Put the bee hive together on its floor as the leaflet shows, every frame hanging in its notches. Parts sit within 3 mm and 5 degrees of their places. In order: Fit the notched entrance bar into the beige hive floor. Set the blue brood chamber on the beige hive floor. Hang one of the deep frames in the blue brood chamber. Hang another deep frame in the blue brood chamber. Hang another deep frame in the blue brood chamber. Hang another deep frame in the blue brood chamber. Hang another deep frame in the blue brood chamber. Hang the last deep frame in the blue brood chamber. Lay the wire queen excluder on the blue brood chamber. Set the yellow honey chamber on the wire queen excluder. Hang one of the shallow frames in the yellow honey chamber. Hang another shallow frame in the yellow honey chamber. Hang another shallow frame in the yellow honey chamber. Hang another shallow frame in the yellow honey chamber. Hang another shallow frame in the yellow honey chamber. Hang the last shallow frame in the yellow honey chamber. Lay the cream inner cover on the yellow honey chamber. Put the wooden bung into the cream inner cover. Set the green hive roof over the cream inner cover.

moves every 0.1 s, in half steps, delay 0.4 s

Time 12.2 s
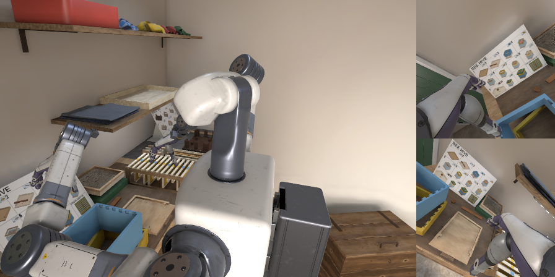C522 R455634503500600500404500527096t515488623i521606624m504606625r487607622l472604602e534529476 L381623429500600500596500473096t515512623i521394624m504394625r487393622l472396602e415611348

hold
L498500494
L496500485500500503500e491498482
L491500466502500506500e479494453
L485498445503500510500e470488429
L479500425504500512500e465480403
L477500409504500515500e470486389
L474500401505500516500e481504388
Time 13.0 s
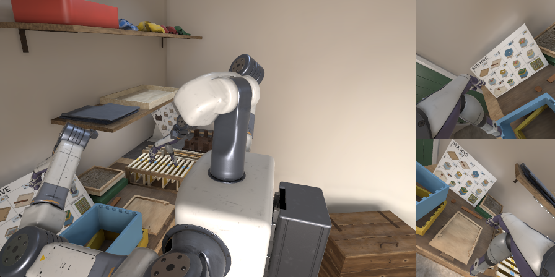C522 R455634503500600500404500527096t515488623i521606624m504606625r487607622l472604602e534529476 L381623427498600500596502473096t515512623i521394624m504394625r487393622l472396602e415611346

L474502401505500516500
L477502409504500515500
L480500422503500513500
L485500441502500509500
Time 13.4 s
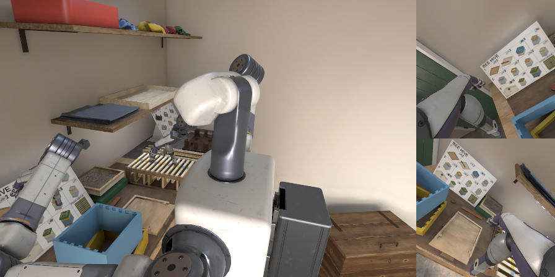C522 R455634503500600500404500527096t515488623i521606624m504606625r487607622l472604602e534529476 L377622413489599503596511473096t515512623i521394624m504394625r487393622l472396602e408608327

L490500465502500506500
L495502481
hold
hold
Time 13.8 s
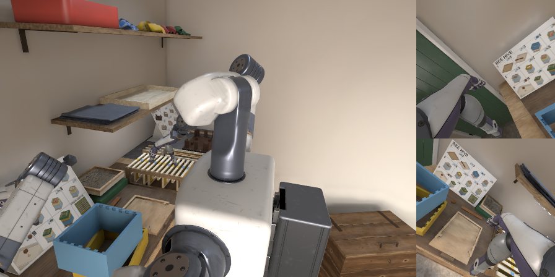C522 R455634503500600500404500527096t515488623i521606624m504606625r487607622l472604602e534529476 L371622391477597506594524474096t515512623i521394624m504394625r487393622l472396602e408612306

hold
B500498500
B500491500
B500482500
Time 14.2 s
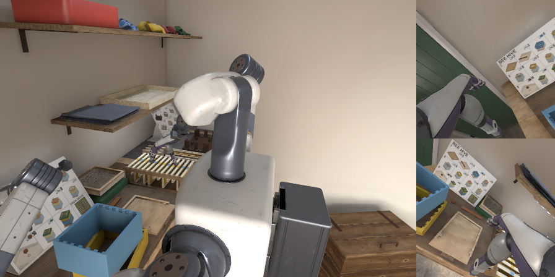C522 R455634503500600500404500527096t515488623i521606624m504606625r487607622l472604602e534529476 L370623388475597507593526474096t515512623i521394624m504394625r487393622l472396602e409613300

B500472500
B500464500
B500457500
B500450500
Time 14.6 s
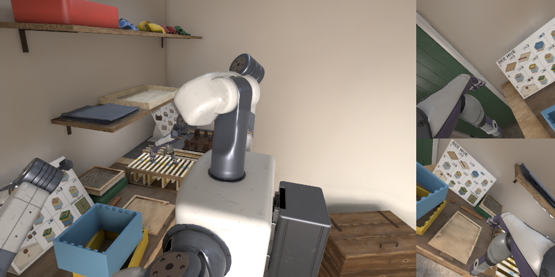C522 R455633504500600501404500527096t515488623i521606624m504606625r487607622l472604602e534529478 L371623389475597507593526474096t515512623i521394624m504394625r487393622l472396602e409613302

B500444500
B500439500
B500435500
B500432500
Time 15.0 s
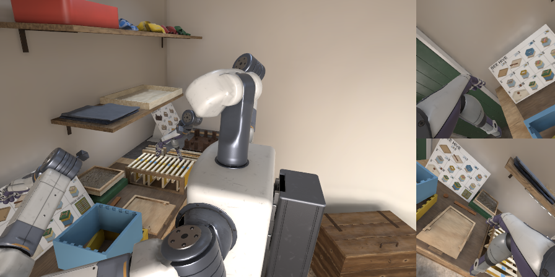C522 R460634521500600500404500527096t515488623i521606624m504606625r487607622l472604602e538529492 L375623406475597507593526474096t515512623i521394624m504394625r487393622l472396602e413613316

B500431499
B500432499
B500431500
B500434500
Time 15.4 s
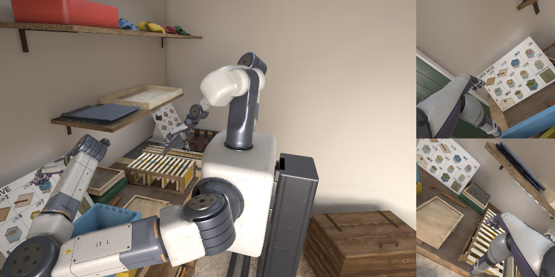C522 R467633547500600500404500527096t515488623i521606624m504606625r487607622l472604602e545529517 L383623432475597507593526474096t515512623i521394624m504394625r487393622l472396602e420613341

B500437500
B500443500
B500447500
B500454500
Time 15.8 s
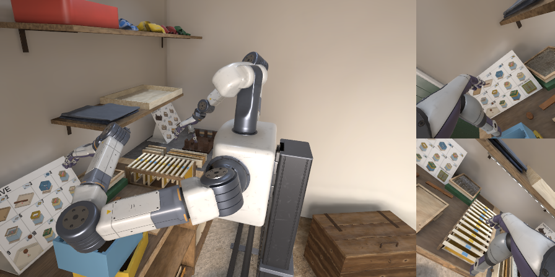C522 R475634573500600500404500527096t515488623i521606624m504606625r487607622l472604602e553529546 L390623458475597507593526474096t515512623i521394624m504394625r487393622l472396602e428613371

B500461500
B500469500
B500478500
B500487500
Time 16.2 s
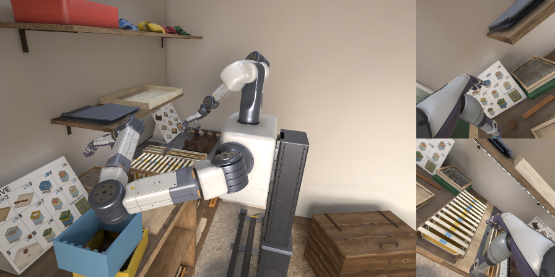C522 R483634601500600500404500527096t515488623i521606624m504606625r487607622l472604602e560529571 L398623486475597507593526474096t515512623i521394624m504394625r487393622l472396602e435613396

hold
L498500494
hold
hold
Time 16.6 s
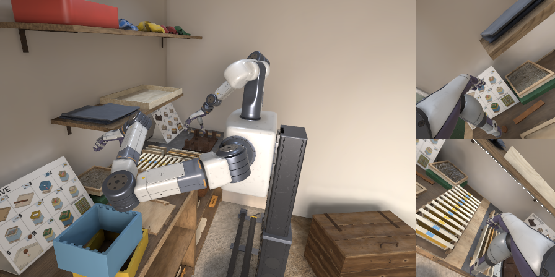C522 R486634613500600500404500527096t515488623i521606624m504606625r487607622l472604602e564529585 L401623498475597507593526474096t515512623i521394624m504394625r487393622l472396602e439613409

hold
L501502504t500499500i500501500m500501500r500501500l500501500
L497510502t500489501i500512501m500512500r500512500l500509505
L493522501500500497500i500513501l500508504
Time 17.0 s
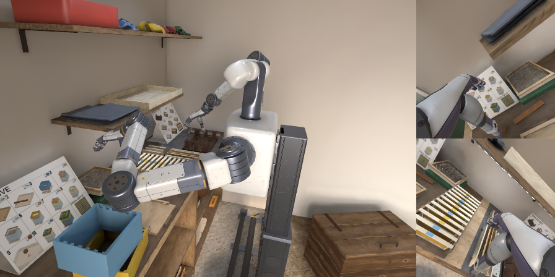C522 R486633612500600500404500527096t515488623i521606624m504606625r487607622l472604602e565529586 L401623497475597507593526474096t515512623i521394624m504394625r487393622l472396602e440613410

L487544503498500494500t500485501i500514501m500512500r500512500
L482566506497498492500t500487500i500512500m500512500r500512500l501510504
L477584510498498491500t500487500i500512500m500512500r500512500l500513502
L474596512498500491500t500488500i500510500m500512500r500512500l500513501
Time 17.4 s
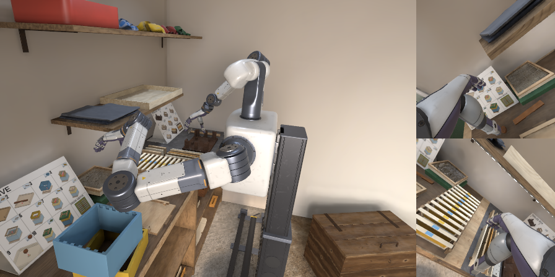C522 R486634613500600500404500527096t515488623i521606624m504606625r487607622l472604602e565529586 L401624498475597507593526474090t515506624i521402625m504400625r488400622l472400605e440613410

L473600511497500490500t500488500i500511500m500512500r500512500l500510500e510532510
L473600511497498490500t499500500i500501500m500501500r500507500l500503499e510528513
L472600509498498491500t500491499i500506499m500502499r500506500l500504500e511530517
L473600511498498491500t500498500i500504500m500505500r500504500l500504500e512532521
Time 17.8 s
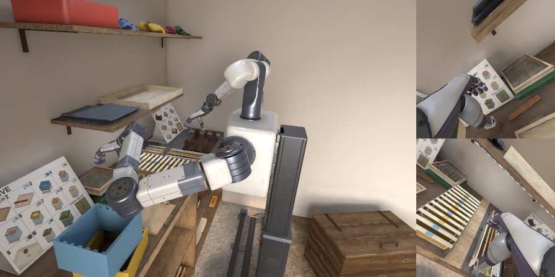C522 R486634613500600500404500527096t515488623i521606624m504606625r487607622l472604602e565529586 L397639500482598505595519474059t515490624i521417626m504415625r488415622l473415610e441619411

L473600511498500491500m500505500e511530524
L475602510497500490500t500498500m500504500
L477600510498498491500t501492499i500504499
L479600509498498491500t502478495i500511497m500505498
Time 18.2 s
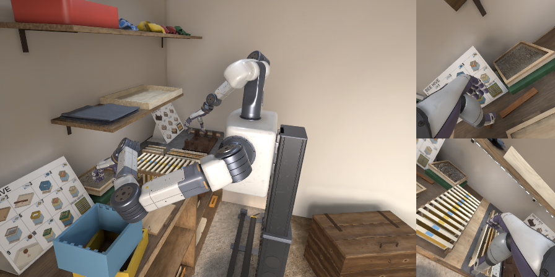C522 R486634613500600500404500527096t515488623i521606624m504606625r487607622l472604602e565529586 L391661502489599503596511475044t515482624i521424625m504421625r488424622l473423609e444626414

L482594506498500494500t500496500i500502500m500501500
L488578504498500497500t499506501i500496501m500501501
L495556504
L497530502
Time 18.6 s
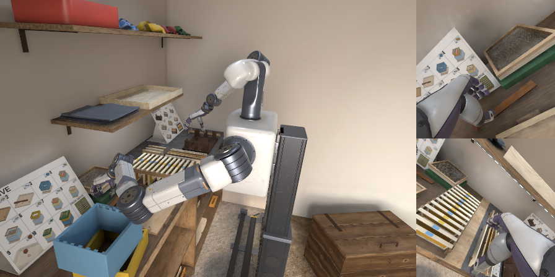C522 R486634613500600500404500527096t515488623i521606624m504606625r487607622l472604602e565529586 L386683504497600501597503475034t515476624i521429625m504426625r488427622l473425609e446633421

L498514501
L500506500502500499500
hold
hold
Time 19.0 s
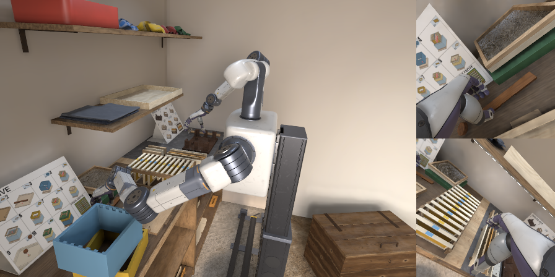C522 R486634613500600500404500527096t515488623i521606624m504606625r487607622l472604602e565529586 L383698505500600499597500475034t515477624i521428625m504428626r488427622l473425609e449638427

L499508498e497496500
L500516497500498500500
L499524498
L500528500
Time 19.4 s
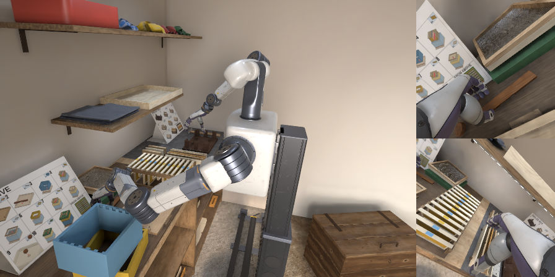C522 R486634613500600500404500527096t515488623i521606624m504606625r487607622l472604602e565529586 L383699505500600500597500475036t515478624i521428625m504428626r488427622l473425609e450638428

L500524500
L500518500
L499510498
hold
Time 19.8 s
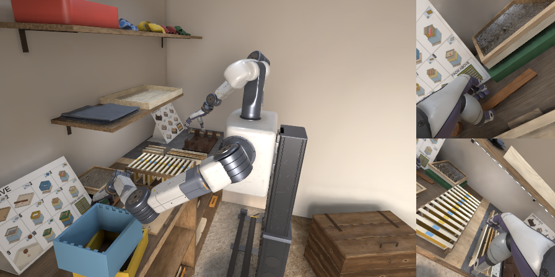C522 R486634613500600500404500527096t515488623i521606624m504606625r487607622l472604602e565529586 L383702505500600500597500476036t515478624i521428625m504428626r488427622l473425609e450639428

L500500500
Lt500495500i500505500m500506500r500505500l500505500
hold
Li500506500m500506500r500505500l500505500
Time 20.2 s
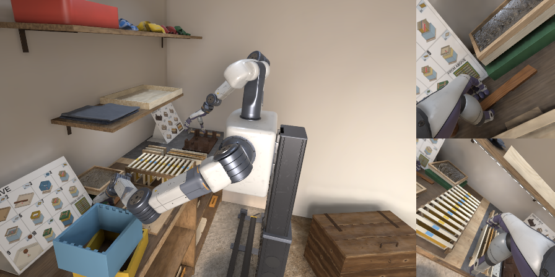C522 R486634613500600500404500527096t515488623i521606624m504606625r487607622l472604602e565529586 L383706505500600500597500476036t515478624i521428625m504428626r488427622l473425609e451640430

Lt500496500i500506500m500506500r500505500l500505500
Lt500497500i500506500m500506500r500505500l500505500
Lt500496500i500506500m500506500r500505500l500505500
Lt500499500i500502500m500501500r500507500l500507500
Lt501494499i500503499m500501499r500506500l500506500
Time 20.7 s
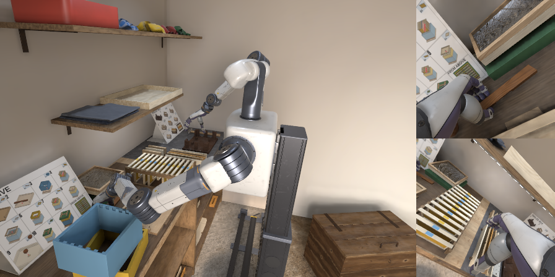C522 R486634613500600500404500527096t515488623i521606624m504606625r487607622l472604602e565529586 L383706505500600500597500476026t515474624i521432626m504433626r488432622l473430609e451640430

Lt501490497i500504498m500502498r500505500
Lt501487497i500506498m500503498r500502499
Lr500502499
Lt500488497i500508498m500504499r500502499l500502500
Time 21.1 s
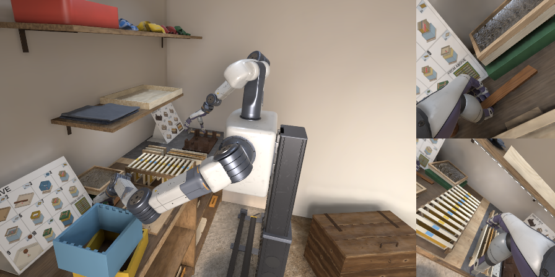C522 R486634613500600500404500527096t515488623i521606624m504606625r487607622l472604602e565529586 L383706505500600500597500476021t515474625i521437626m504438626r488438622l472436609e451640430

hold
hold
L500494500
L500486500
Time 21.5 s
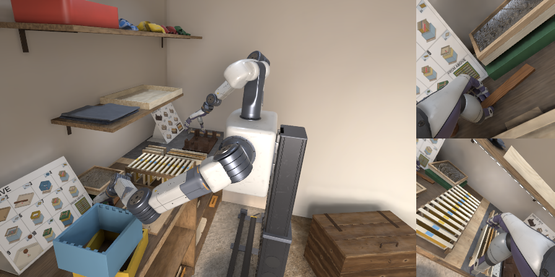C522 R486634613500600500404500527096t515488623i521606624m504606625r487607622l472604602e565529586 L383706505500600500597500476020t516472624i521436626m504438625r487441622l472440609e451640430

L500474500
L500468500
L500470500
L500478500
hold
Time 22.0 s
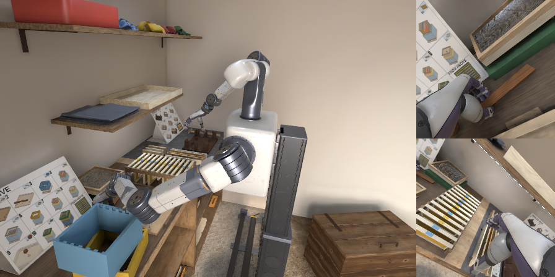C522 R486634613500600500404500527096t515488623i521606624m504606625r487607622l472604602e565529586 L383705505500600500597500476019t516472624i522437626m504438625r487441622l472442609e451640429

hold
L500500500
hold
hold
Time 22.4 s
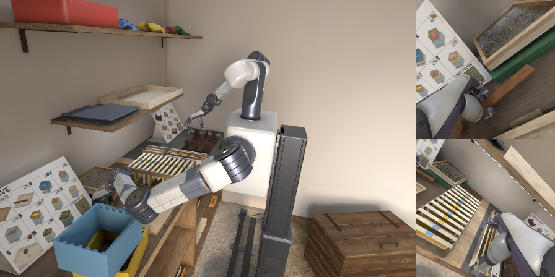C522 R486634613500600500404500527096t515488623i521606624m504606625r487607622l472604602e565529586 L383699504500600500597500476019t516472624i522437626m504438625r487441622l472442609e449638427

L507492499t499488497i499507498m500503499
L515482496500502500500
L533470490502504499500
L553464487502504496500e497496454
L573472484501504494500e502500448
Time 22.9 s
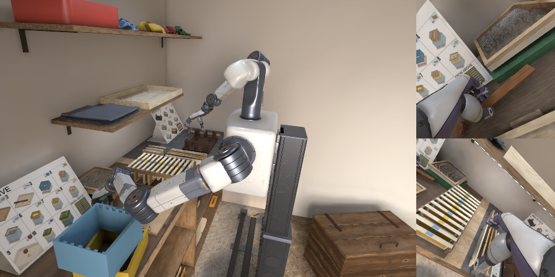C522 R486634613500600500404500527096t515488623i521606624m504606625r487607622l472604602e565529586 L383699505500600500597500476019t516472624i522437626m504438625r487441622l472442609e449638427

L589482481501506494500e508508445
L597492478501508494500
L601498477501508494500
L603502476502506493500
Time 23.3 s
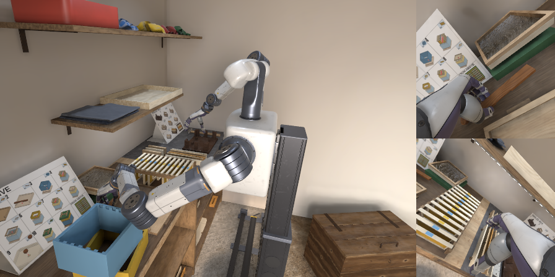C522 R486634613500600500404500527096t515488623i521606624m504606625r487607622l472604602e565529586 L392692503501600501597499474019t515472624i521437626m504438626r487441622l472442609e449638421

L601506477501506492500e521514458
L601510477499508493500e519512462
L601514477501508494500e523516464
L594520480502506493500
